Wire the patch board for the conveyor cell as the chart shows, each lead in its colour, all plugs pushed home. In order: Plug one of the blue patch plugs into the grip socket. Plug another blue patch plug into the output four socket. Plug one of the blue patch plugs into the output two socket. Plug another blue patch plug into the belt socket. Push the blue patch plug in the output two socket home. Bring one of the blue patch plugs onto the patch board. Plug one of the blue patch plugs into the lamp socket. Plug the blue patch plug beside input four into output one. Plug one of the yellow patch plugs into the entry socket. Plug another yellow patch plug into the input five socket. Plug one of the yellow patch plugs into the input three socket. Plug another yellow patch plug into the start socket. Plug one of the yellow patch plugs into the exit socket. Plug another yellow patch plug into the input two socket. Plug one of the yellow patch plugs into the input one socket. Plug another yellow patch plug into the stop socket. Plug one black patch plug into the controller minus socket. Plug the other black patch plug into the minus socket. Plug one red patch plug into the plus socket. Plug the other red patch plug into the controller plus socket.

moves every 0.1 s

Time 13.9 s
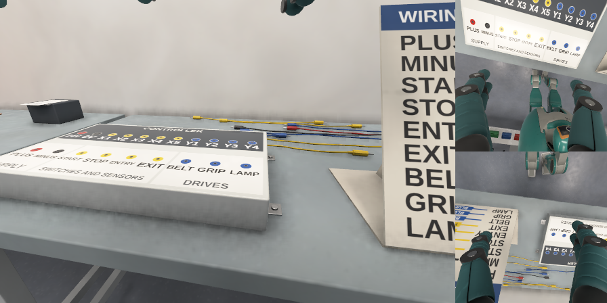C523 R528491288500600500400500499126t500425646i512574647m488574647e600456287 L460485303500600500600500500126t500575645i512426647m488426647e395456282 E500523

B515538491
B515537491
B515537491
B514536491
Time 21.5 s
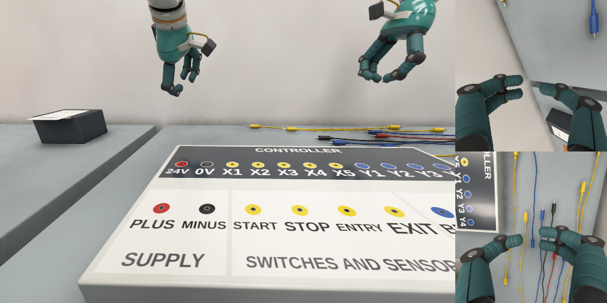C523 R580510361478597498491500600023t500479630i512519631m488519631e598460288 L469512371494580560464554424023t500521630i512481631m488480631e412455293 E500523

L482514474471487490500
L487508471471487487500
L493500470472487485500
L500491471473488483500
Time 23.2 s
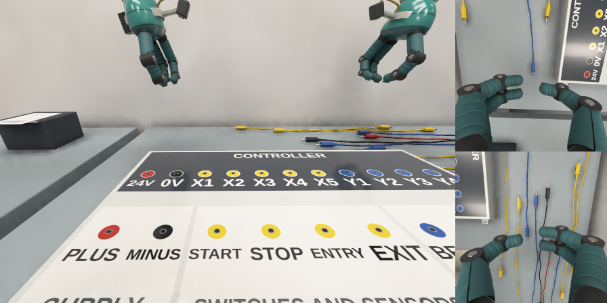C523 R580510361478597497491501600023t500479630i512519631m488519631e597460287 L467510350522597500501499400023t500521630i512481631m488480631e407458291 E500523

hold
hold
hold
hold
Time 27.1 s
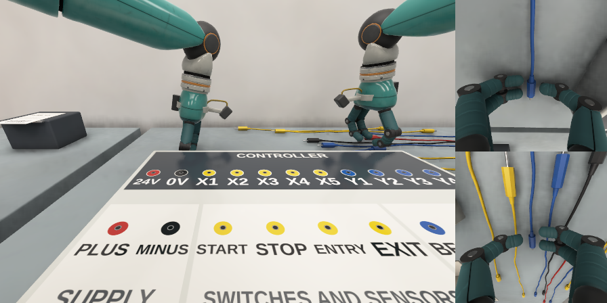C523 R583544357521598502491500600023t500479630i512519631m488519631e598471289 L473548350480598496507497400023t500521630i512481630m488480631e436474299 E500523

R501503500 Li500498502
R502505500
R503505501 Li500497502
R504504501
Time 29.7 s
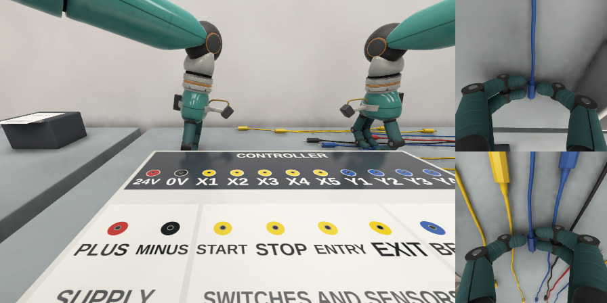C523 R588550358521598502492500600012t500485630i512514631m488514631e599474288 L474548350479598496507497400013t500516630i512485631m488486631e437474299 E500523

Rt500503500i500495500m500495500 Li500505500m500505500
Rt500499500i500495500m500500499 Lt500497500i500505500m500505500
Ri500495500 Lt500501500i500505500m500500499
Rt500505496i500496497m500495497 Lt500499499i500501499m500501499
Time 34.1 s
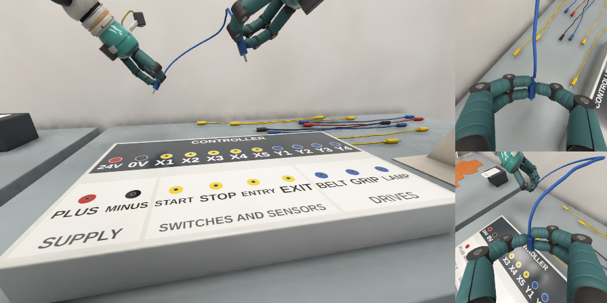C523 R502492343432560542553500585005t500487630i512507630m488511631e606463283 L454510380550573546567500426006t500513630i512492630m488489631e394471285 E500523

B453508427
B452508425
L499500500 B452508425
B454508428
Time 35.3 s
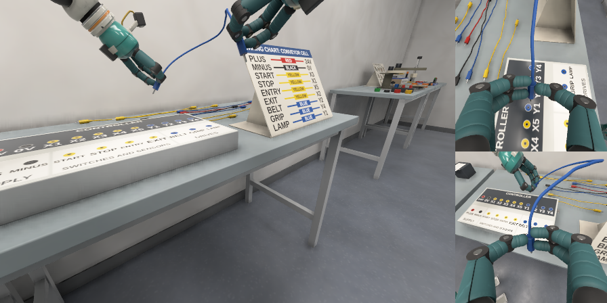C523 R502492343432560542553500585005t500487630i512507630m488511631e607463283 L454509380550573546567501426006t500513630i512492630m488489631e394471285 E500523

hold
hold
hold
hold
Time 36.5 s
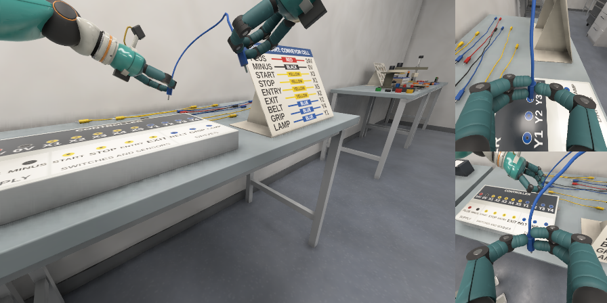C523 R503497343432560542553500585005t500487630i512507630m488511631e607465282 L460513385565548559567501426006t500513630i512492630m488489631e392483282 E500523

R502508500 L511508510514500485500t500483488i500512493m500516491
R501508500500501500500 L511510511513499486500t500481487i500514492m500517490
R501509500 L511513511511499489500t500480486i500514491m500518489
R501509500 L511514511508499492500
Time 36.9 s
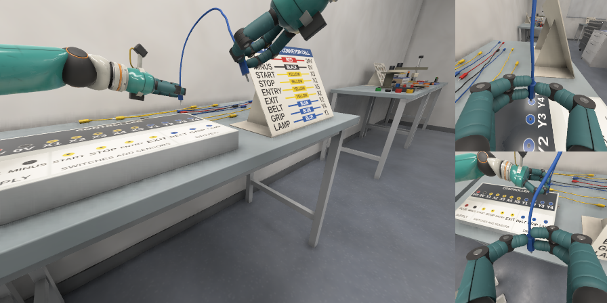C523 R503501343433560543554500584005t500487630i512507630m488511631e608467282 L466518390572524566567501426005t500513630i512492630m488489631e398501280 E500523

R501508500 L510515510505500495500i500515490m500519489
R501507500 L509514508502500498500
R501505499 L506509504
hold
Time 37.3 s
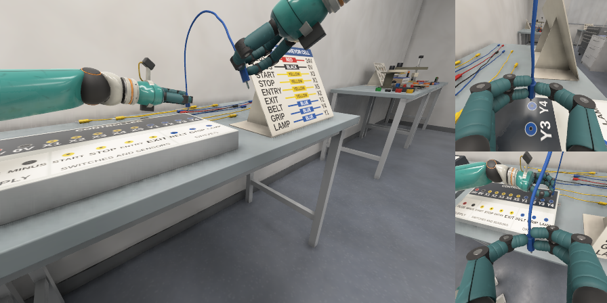C523 R504503343433560543553500585005t500487630i512507630m488511631e608468282 L469522393572519566567501426005t500513630i512492630m488489632e406508281 E500523

R500500500
hold
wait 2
L500501500
L499503499
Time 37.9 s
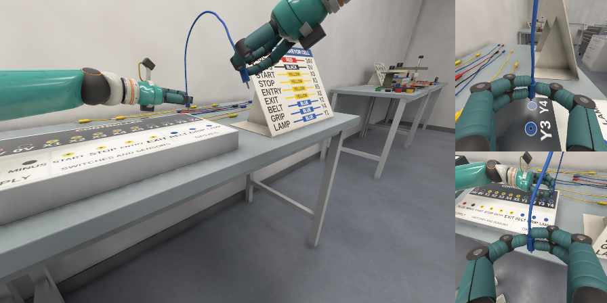C523 R504503343433560543554500584005t500487630i512507630m488511631e608468282 L469523393572519566567501426005t500513630i512493630m488489632e407508281 E500523

L499505498
L500505498500500499500
L500505498
L501505499
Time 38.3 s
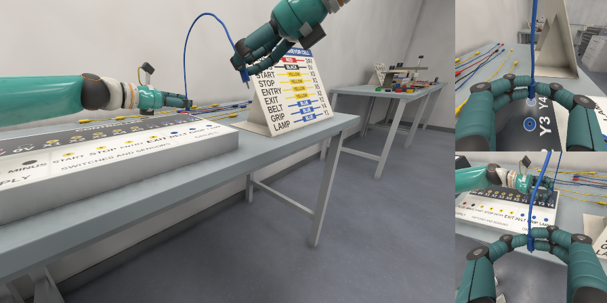C523 R504503343433560543554500584005t500487630i512507630m488511631e608468282 L469525392572519566568501426005t500513630i512493630m488489632e407510280 E500523

L501504501
L501503502
L502503502
L502503501
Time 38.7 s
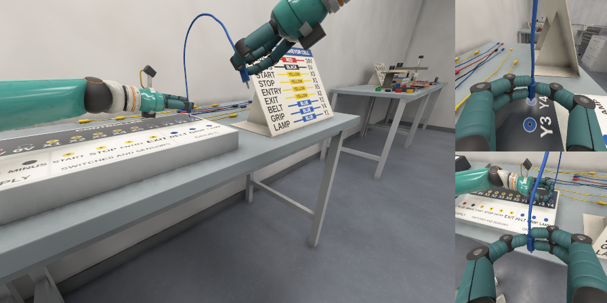C523 R504503343433560543554500584005t500487630i512507630m488511631e608468282 L470527393572519566567501426005t500513630i512493630m488489632e408511281 E500523

L502503501
L501503502
L502503502
L502503501
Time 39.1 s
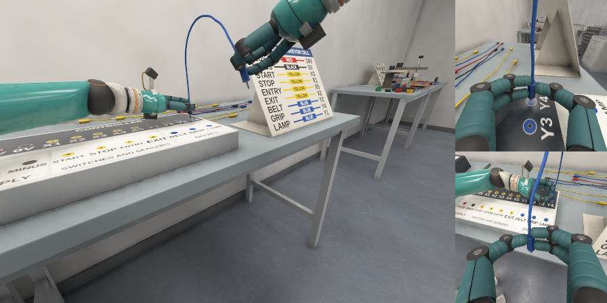C523 R504503343433560543554500584005t500487630i512507630m488511631e608468282 L470527394572519566567501426005t500513630i512493630m488489631e410511281 E500523

L500500500
L499500500
hold
hold
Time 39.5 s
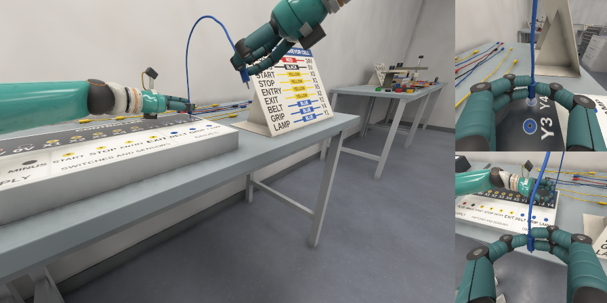C523 R504503343433560543554500584005t500487630i512507630m488511631e608468282 L470527393572519566567501426005t500513630i512493630m488489632e410511281 E500523

hold
hold
hold
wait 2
L500502499499500500500
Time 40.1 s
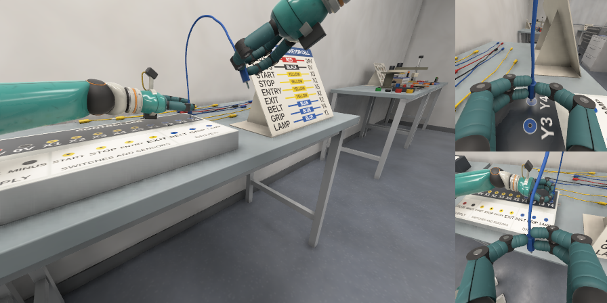C523 R504503343433560543554500584005t500487630i512507630m488511631e608468282 L470527393572519566567501426005t500513630i512493630m488489632e410511281 E500523

L500503499499500501500
L499504499499500501500
L499506500
L500508500
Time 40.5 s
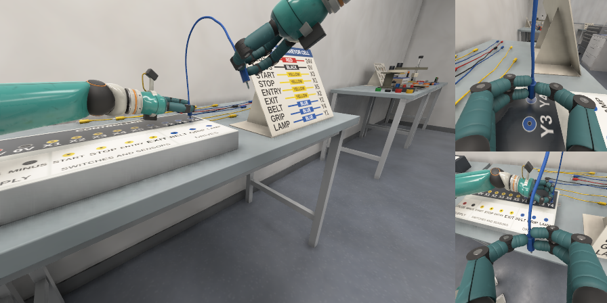C523 R504503343433560543554500584005t500487630i512507630m488511631e608468282 L470529393572520566567500426005t500513630i512493630m488489632e410511281 E500523

L500509500
L500509500
L499510500
L499512500
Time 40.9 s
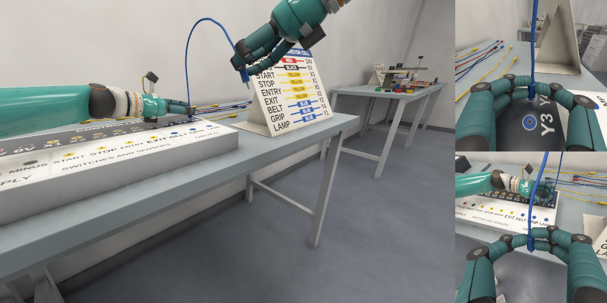C523 R504503343433560543554500584005t500487630i512507630m488511631e608469282 L470530393572520566567500426005t500513630i512493630m488489632e411512282 E500523

L499514500
L499515500
hold
hold
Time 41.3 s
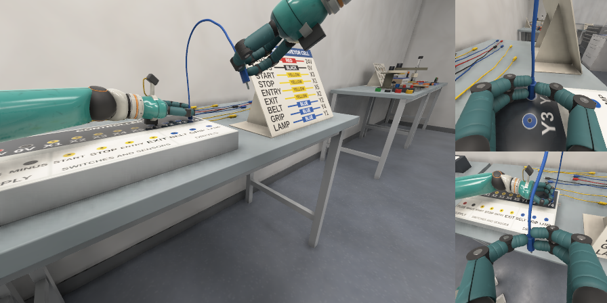C523 R504503343433560543554500584005t500487630i512507630m488511631e608469282 L470531394572519566567500426005t500513630i512493630m488489632e412512282 E500523

L499506500i500515490
L500501500t500483488i500511492m500515491
L500500500t500493495i500501497m500505496
L500499500t500503499i500493500m500496499
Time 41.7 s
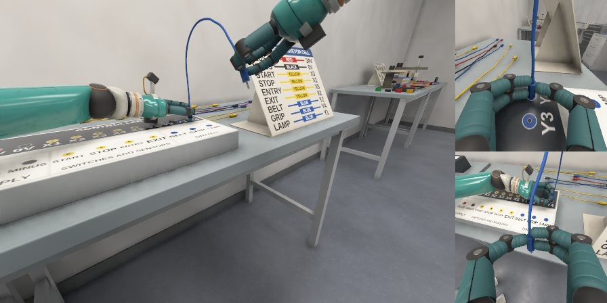C523 R504503343433560543554500584005t500487630i512507630m488511631e608468282 L470531393572521566567500426006t500513630i512492630m488489631e411512281 E500523

Lt500505500i500491500m500494499
L499499499t500505500i500490501m500494500
L499499499i500494501m500496500
L498499498i500498500
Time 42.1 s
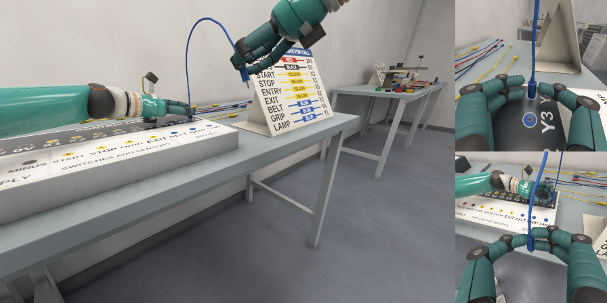C523 R504503343433560543554500584005t500487630i512507630m488511631e608468282 L470530393572520566568500426018t500518630i512483631m488483631e410512281 E500523

L495499495
L492499492t500499500i500501500
L487497488t500499500
R499501501 L482495484
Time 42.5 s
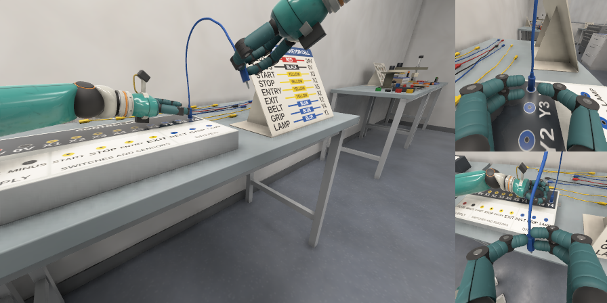C523 R504503343433560543554500584005t500487630i512507630m488511631e608468282 L465529389572521566568500426017t500518630i512483631m488483631e405513278 E500523

R493505505502500503500 L476492478
R485509511504501506500 L471490473
R480513515506502509500 L468488470500501501500e459491473
R477516518507502510500 L466487468499501502500e459484472
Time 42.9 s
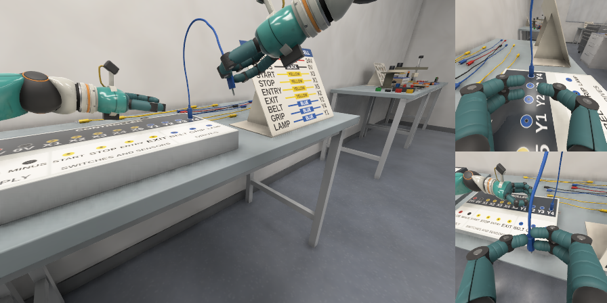C523 R497508348428550547555500584005t500487630i512507630m488511631e605475284 L452524376572522566568501426017t500517630i512483631m488483631e389510267 E500523

R475517519507501511500 L468487469495501504500
R475515520508502511500 L470485472493501507500
R475517520508502511500 L473486474491501510500
R476517520507502511500 L475485476489500511500
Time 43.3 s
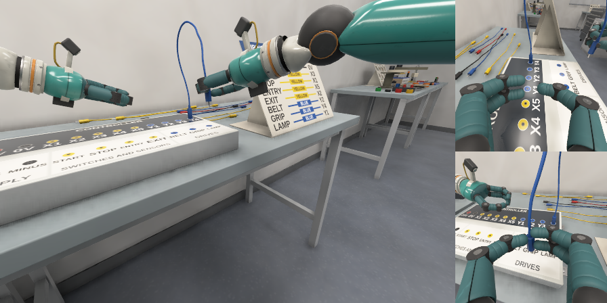C523 R485514357422532553556500583005t500487630i512507630m488511631e595491287 L438519364568538563568500426017t500517630i512483631m488483631e373496257 E500523

R478518518506502509500 L477487479490500510500
R480519515505502506500 L481491483492501508500
R484517512503501503500 L490495491495501505500
R489514509 L497498498
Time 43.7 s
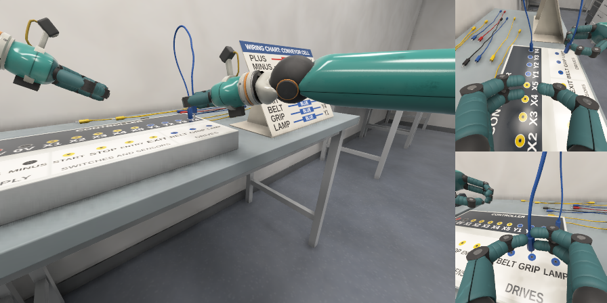C523 R477522364420523556558499582005t500487630i512507630m488511631e585503287 L432516358564550558568499426017t500517630i512483631m488483631e367482253 E500523

R495508505 L500500500
R499503501
hold
hold
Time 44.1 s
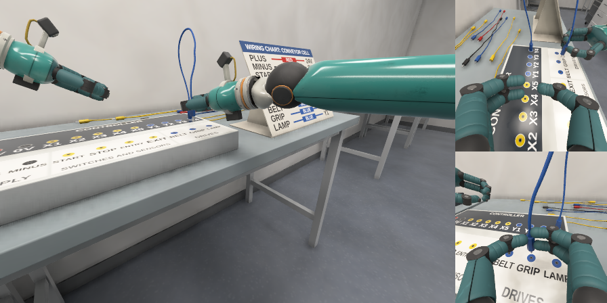C523 R476523364421523556558499582005t500487630i512507630m488511631e582504288 L431516358564550558567499426017t500517630i512483631m488483631e367482253 E500523

hold
R500501499
R501503499
R502505499
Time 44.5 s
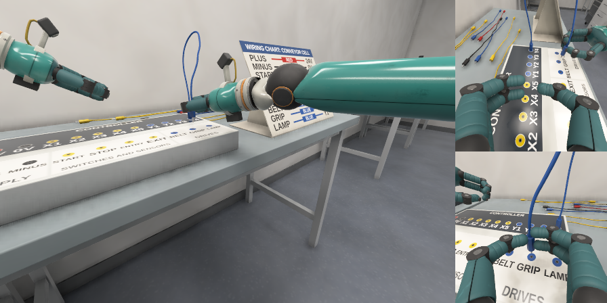C523 R476524364421523556558499582005t500487630i512507630m488511631e583505287 L431516358564550558567499426017t500517630i512483631m488483631e367482253 E500523

R503506498
R502505499
R500504500
R498504501
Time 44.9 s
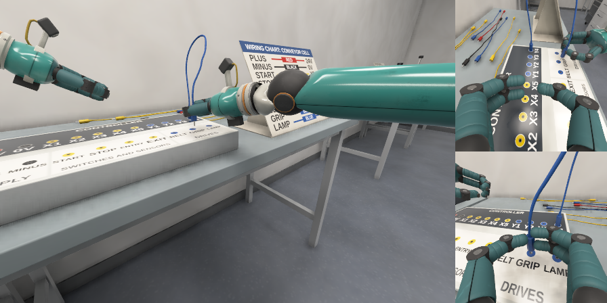C523 R477526363421523556558499582005t500487630i512507630m488511631e583506287 L431516358564550558567499426017t500517630i512483631m488483631e367482253 E500523

R498504501
R498503501
R498503501
R498503501
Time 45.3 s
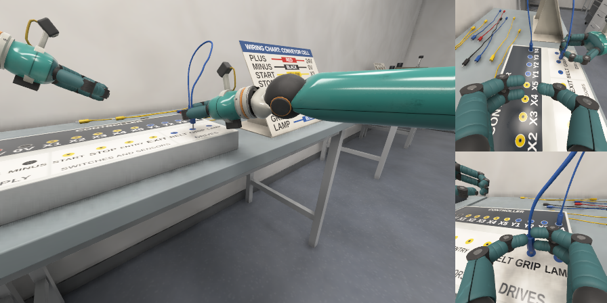C523 R476528364421523556558499582005t500487630i512507630m488511631e582507287 L431516358564550558567499426017t500517630i512483631m488483631e367482253 E500523

R499503501
R499503501
R499504501
R498504501
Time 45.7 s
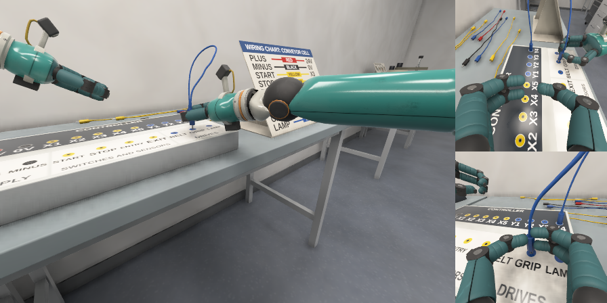C523 R475529364421523556558499582005t500487630i512507630m488511631e581507287 L431516358564550558567500426017t500517630i512483631m488483631e367482253 E500523

R500500500
hold
hold
hold
hold
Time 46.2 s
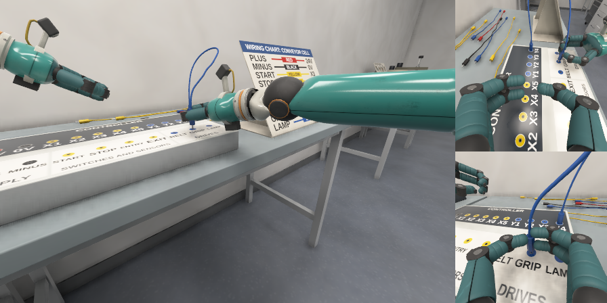C523 R476529364421523556558499582005t500487630i512507630m488511631e581507287 L431516358564550558567499426017t500517630i512483631m488483631e367482253 E500523

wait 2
R500501500500500499500
R500503501499500498500
R500505501
R500507501
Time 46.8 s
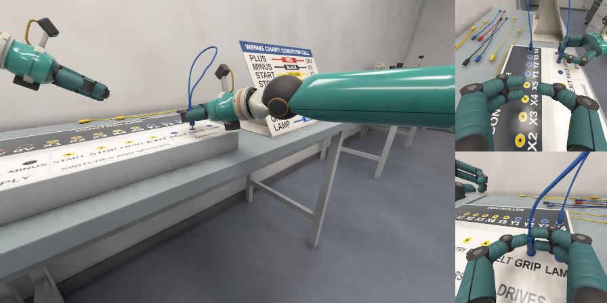C523 R475529364421524556558499582005t500487630i512507630m488511631e581506288 L431516358564550558567500426017t500517630i512483631m488483631e367482253 E500523

R501509500
R501511500
R500510500
R500512500
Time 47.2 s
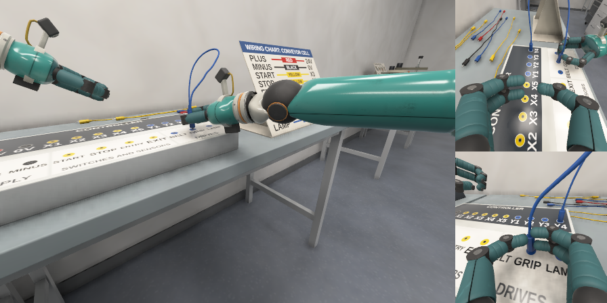C523 R475530364421524556558499582005t500487630i512507630m488511631e580507287 L431516358564550558567500426017t500517630i512483631m488483631e367482253 E500523

R501514500
R501515500
R501515501
hold
